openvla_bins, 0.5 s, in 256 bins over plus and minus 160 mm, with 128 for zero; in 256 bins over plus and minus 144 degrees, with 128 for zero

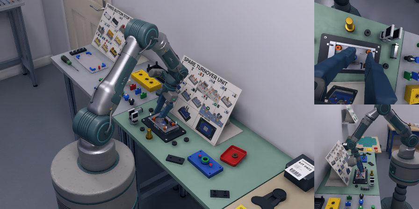R 5 34 2140, -37 78 50, -47 -63 63, 30. Base. Camera 2218, -2 -81 -58

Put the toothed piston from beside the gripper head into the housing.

70 95 197 130 134 113 84 128 128 128
